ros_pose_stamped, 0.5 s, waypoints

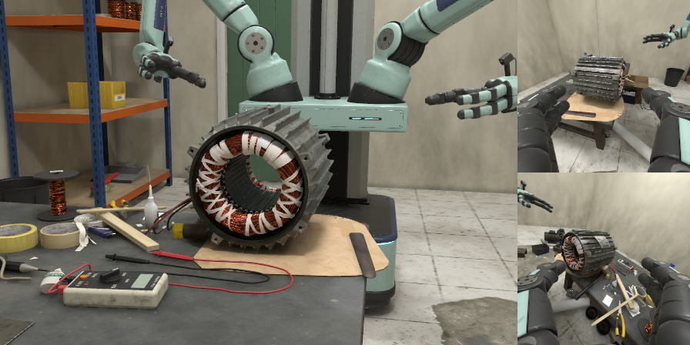R 421 -372 328, 79 58 -19, 61 -75 26, 128, tips 0 -77 177, 15 74 179, -15 74 179. L 570 325 281, 33 -93 -17, -94 -34 2, 128, tips 0 77 177, 15 -74 178, -15 -74 178. Camera 1899 170 390, -96 -20 -21, -21 98 0
right_pose: {position: {x: 0.4208, y: -0.3722, z: 0.3276}, orientation: {x: -0.696, y: -0.337, z: -0.624, w: 0.116}}
right_gripper: {position: 0.1285}
right_thumb: {thumb_x: 0.0000, thumb_y: -0.0767, thumb_z: 0.1771}
right_index: {index_x: 0.0152, index_y: 0.0743, index_z: 0.1786}
right_middle: {middle_x: -0.0152, middle_y: 0.0743, middle_z: 0.1786}
left_pose: {position: {x: 0.5700, y: 0.3247, z: 0.2813}, orientation: {x: 0.628, y: -0.437, z: 0.523, w: 0.376}}
left_gripper: {position: 0.1283}
left_thumb: {thumb_x: 0.0000, thumb_y: 0.0768, thumb_z: 0.1770}
left_index: {index_x: 0.0152, index_y: -0.0741, index_z: 0.1784}
left_middle: {middle_x: -0.0152, middle_y: -0.0741, middle_z: 0.1784}

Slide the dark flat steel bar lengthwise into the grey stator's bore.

right_pose: {position: {x: 0.4347, y: -0.2809, z: 0.3286}, orientation: {x: -0.674, y: -0.498, z: -0.530, w: 0.130}}
right_gripper: {position: 0.0960}
right_thumb: {thumb_x: 0.0000, thumb_y: -0.0631, thumb_z: 0.1766}
right_index: {index_x: 0.0152, index_y: 0.0537, index_z: 0.1780}
right_middle: {middle_x: -0.0152, middle_y: 0.0537, middle_z: 0.1780}
left_pose: {position: {x: 0.6062, y: 0.3141, z: 0.2793}, orientation: {x: 0.571, y: -0.591, z: 0.461, w: 0.334}}
left_gripper: {position: 0.0965}
left_thumb: {thumb_x: 0.0000, thumb_y: 0.0634, thumb_z: 0.1771}
left_index: {index_x: 0.0152, index_y: -0.0536, index_z: 0.1784}
left_middle: {middle_x: -0.0152, middle_y: -0.0536, middle_z: 0.1784}
